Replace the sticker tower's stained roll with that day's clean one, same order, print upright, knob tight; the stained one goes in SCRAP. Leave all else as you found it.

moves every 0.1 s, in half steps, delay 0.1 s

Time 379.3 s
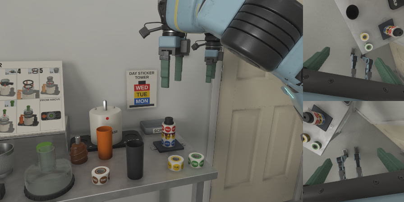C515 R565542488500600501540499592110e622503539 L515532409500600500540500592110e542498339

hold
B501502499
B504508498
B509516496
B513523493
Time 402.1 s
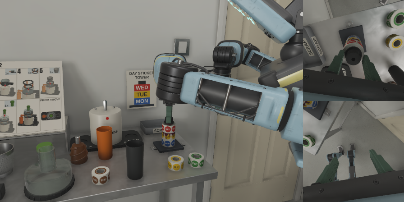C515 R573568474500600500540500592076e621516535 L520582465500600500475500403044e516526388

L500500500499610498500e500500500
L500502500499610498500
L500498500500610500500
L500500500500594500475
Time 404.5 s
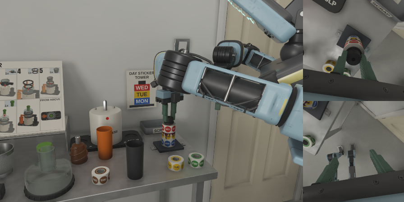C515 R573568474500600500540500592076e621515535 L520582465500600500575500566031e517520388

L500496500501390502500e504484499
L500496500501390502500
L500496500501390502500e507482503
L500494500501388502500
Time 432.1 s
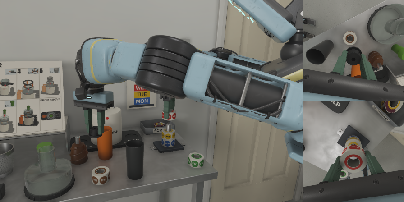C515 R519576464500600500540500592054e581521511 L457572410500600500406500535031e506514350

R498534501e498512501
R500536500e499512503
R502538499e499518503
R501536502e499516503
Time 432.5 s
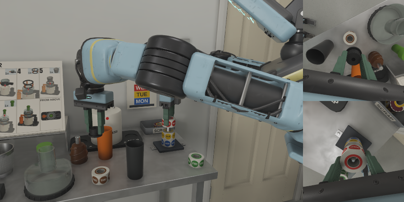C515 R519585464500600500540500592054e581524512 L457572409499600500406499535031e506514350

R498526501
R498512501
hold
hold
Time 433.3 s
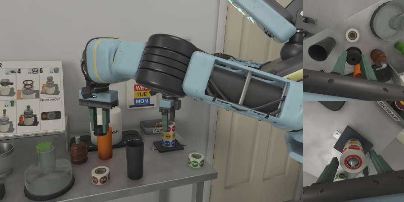C515 R519589465500600500540500592076e580527512 L461572414499600500406499535031e507513350

R511430502 L571496565e508482529
R527416503 L574496568e511480536
R558432511 L575494570e511484541
R586460516 L574494568e512486543
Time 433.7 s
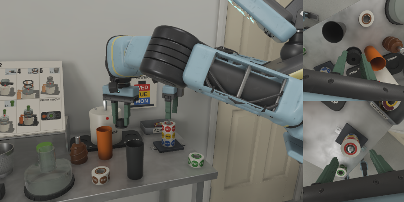C515 R523574465500600500540500592076e583520513 L477571428499600500406500535031e508509356

R601482520 L574494568
R606498519 L575496570
R607506518e573498549 L574496568
R606506519e579496548 L573496567
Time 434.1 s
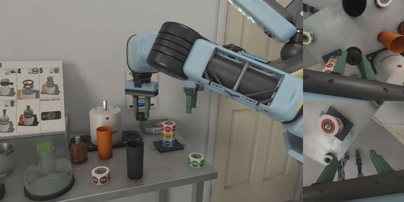C515 R545571469499600500540500592076e597517524 L494570442500600500406500535031e512507366

R606506519 L574494568
R600504518 L574496568
R578504514 L573502567e533494562
R552504508 L568506563
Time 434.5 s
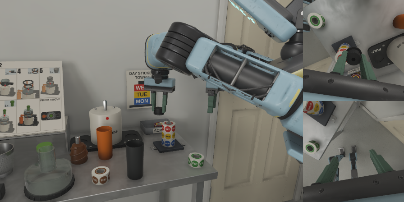C515 R567571473499600500540500592076e614517533 L511569457500600500406500535031e517506379

R527502503 L548522545
L527538525
L510538510
L502528503
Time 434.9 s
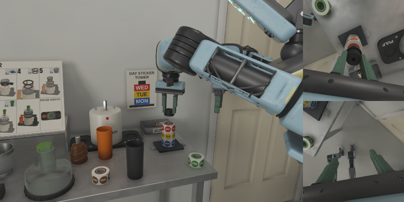C515 R572572474500600500540500592076e620518536 L520574465500600500406500535031e522508388

L500516500
hold
hold
hold
hold
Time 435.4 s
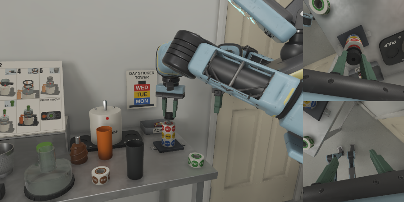C515 R572572474500600500540500592076e620518535 L520577466500600500406500535031e521510389

hold
L499502498
L496506498
L496510498
L499512498
L500512500
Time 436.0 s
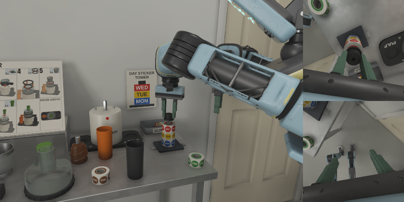C515 R572572474500600500540500592076e620518535 L520579465500600500406500535031e521510389

L500512500
L500510500
L500508500
L500506500
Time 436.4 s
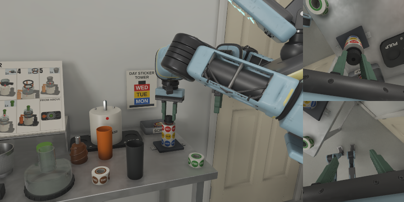C515 R572572474500600500540500592076e620518535 L520581465500600500406500535031e521512389

hold
hold
hold
hold
L499500498500546500500e498502501
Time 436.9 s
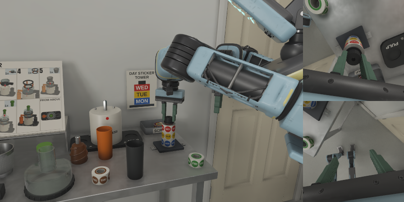C515 R572572474500600500540500592076e620518535 L520582465500600500406500535031e520512389

L499500498498592501500
L499500498498608501500
L499500498497610499500e493518497
L499500498497610499500
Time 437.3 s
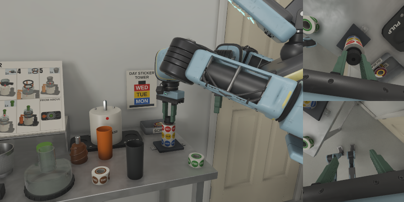C515 R572572474500600500540500592076e620519535 L520582465500600500439500579031e519514389

L499500498498610501500e494514499
R500500500 L499500498497610499500
L499500498497610499500e497514502
L499500498497610499500
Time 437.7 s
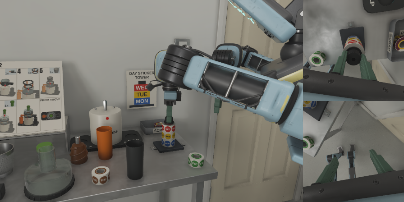C515 R572572474500600500540500592076e620518535 L520582465500600501517499599031e518518388

L499502498498608501500e497510499
L499502498498610501500
L497502499497612502500e501508504
L497502499497610502500
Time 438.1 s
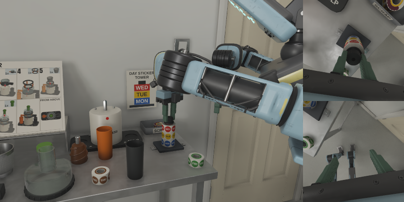C515 R572572474500600500540500592076e620518535 L520582465500600501584499554031e517521388

L497502499497610502500
L497502499498610501500e498510501
L497502499498610501500
L497502499498612501500e500506500
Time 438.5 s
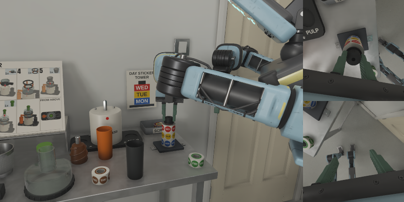C515 R572572474500600500540500592076e620519535 L520582466501600501597499474031e516523388

L497502499498610501500
L497502499498610501500e500504500
L497502499498610501500
L497502499498610501500
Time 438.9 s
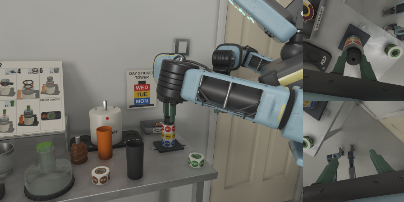C515 R572572474500600500540500592076e620518535 L520582465501600500555500416031e516525388

L497502499498610501500e500504500
L497502499498610501500
L497502499498610501500
L497502499498610501500e500504500
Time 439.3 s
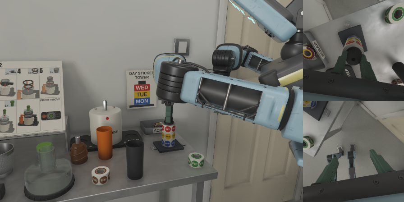C515 R572572474500600500540500592076e620518535 L520582465501600500475501403031e516527388

L499502498498610501500
L499502498498610501500
L499502498498602501500e500504500
L499502498498566501500
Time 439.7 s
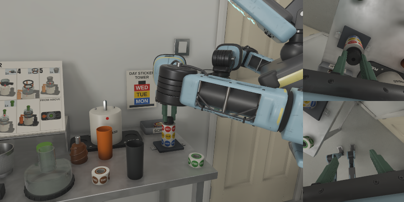C515 R572572474500600500540500592076e620519536 L520582465501600501407501463031e515528388

hold
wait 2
L500500500500500500500
hold
hold
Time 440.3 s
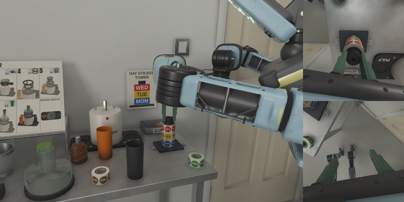C515 R572572474500600500540500592076e620518535 L520582465501600501400501491031e515529388

hold
L499502498498454501513
L499502498499408503500
L500502500501390502500e501490502
L501500502500390500500
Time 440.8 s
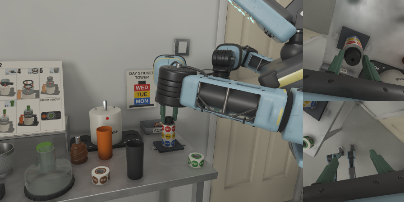C515 R572572474500600500540500592076e620518535 L520582465500600500409500459044e516529388

L501500502500390500500
L501502502501390502500e501496502
L500500500501390502500
L500498500502390499500e501490502
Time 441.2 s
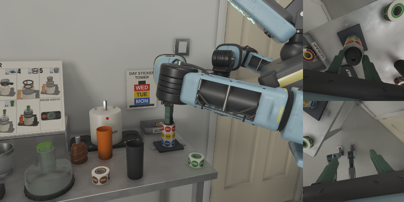C515 R572572474500600500540500592076e620519535 L520583465500600500480500402044e516527388

L500498500502390499500
L500500500501390502500
L500502500500390500500e501492502
L500500500500390500500
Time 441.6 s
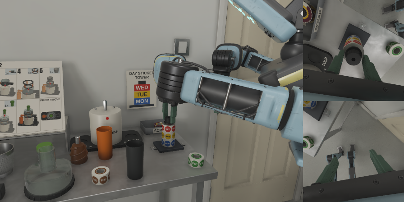C515 R572572474500600500540500592076e620518535 L520582465500600500550500413044e516526388

L500498500501390502500
L500500500501388502500e503490501
L500500500502388499500
L500498500502390499500e503486501
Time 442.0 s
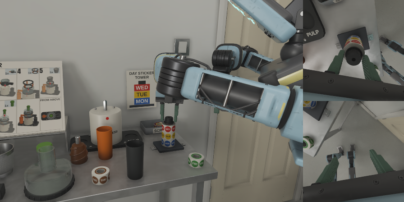C515 R572572474500600500540500592076e620519535 L520582465500600500599500490044e517524388

L500500500500390500500
L500500500501392502500
L500500500501390502500e503490501
L500498500502390499500
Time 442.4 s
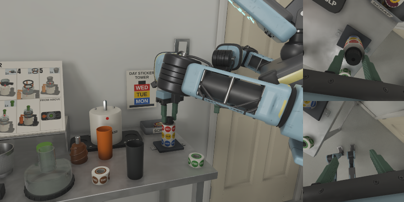C515 R572572474500600500540500592076e620518535 L520582465500600500575500566044e517522388

L500500500502390499500e504486502
L500500500500390500500
L500498500501388502500
L501500502501390502500e506486501
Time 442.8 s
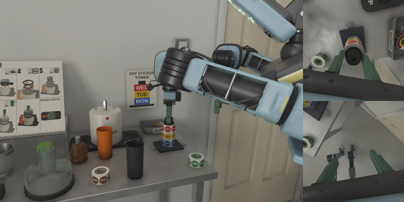C515 R572572474500600500540500592076e620519535 L520582465500600500502500600044e518519389

L500500500501390502500
L500500500502390499500e506484501
L500500500502390499500
L500498500501406502475
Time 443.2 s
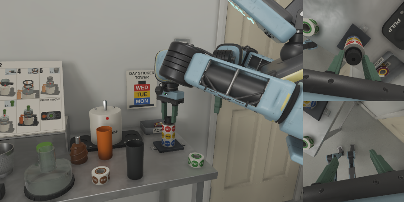C515 R572572474500600500540500592076e620519535 L520582465500600500427500568044e519516389

L501500502500482500500
L501502502500564500500e497506499
L500502500500604500500
L500502500499612498500
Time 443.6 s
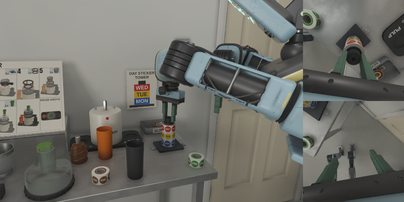C515 R572572474500600500540500592076e620518535 L520582465500600500430500572031e519515389

L500502500499610498500e494516499
L500502500499610498500
L500502500497610499500e498510501
L500502500497610499500
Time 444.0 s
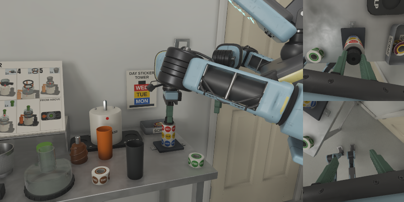C515 R572572474500600500540500592076e620519535 L520582465500600500507500600031e518519388

L498502501497610499500
L498502501497610499500e498514501
L498502501497610499500
L498502501498610501500e498510501
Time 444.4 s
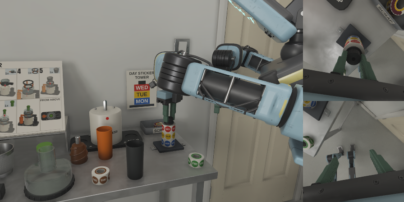C515 R572572474500600500540500592076e620519535 L520582465500600500571500570031e517521388

L499502503498610501500
L499502503498610501500e501508504
L499502503498610501500
L501502502498610501500e499506503
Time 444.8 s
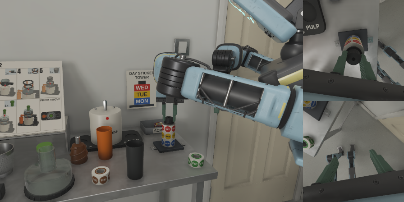C515 R572572474500600500540500592076e620518535 L520582465500600500599500484031e516524388

L501502502498610501500
L501502502500610500500
L501502502500612500500e498508501
L501502502499612498500
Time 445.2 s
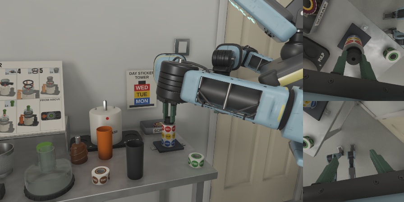C515 R572572474500600500540500592076e620518535 L520582465500600500555500416031e516526388

L501502502497610499500e501506502
L501502502498610501500
L501502502499610498500e500506500
L501502502499610498500
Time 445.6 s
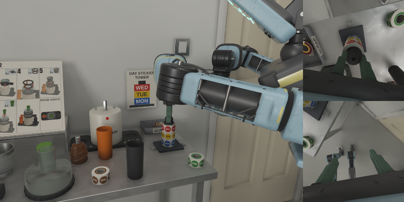C515 R572572474500600500540500592076e620519535 L520582465500600500475500403031e516527388

L501502502497610499500
L500502500497610499500e501504502
L500502500497610499500
L500502500498604501500
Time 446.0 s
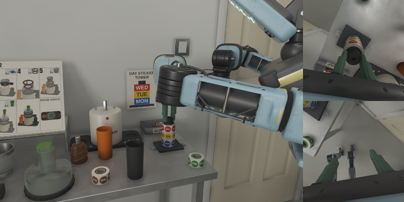C515 R572572474500600500540500592076e620518535 L520582465500600500412500453030e516528388

L500502500498566501500
hold
hold
hold
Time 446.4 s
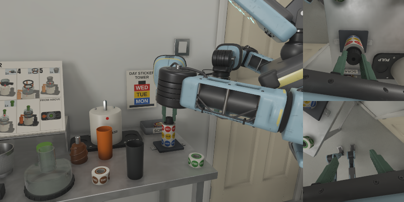C515 R572572474500600500540500592076e620518535 L520582465500600500400500491030e516530388

L500502500500454500514e501490502
L500502500500408500500
L500500500499390503500
L500498500499390503500e502494503
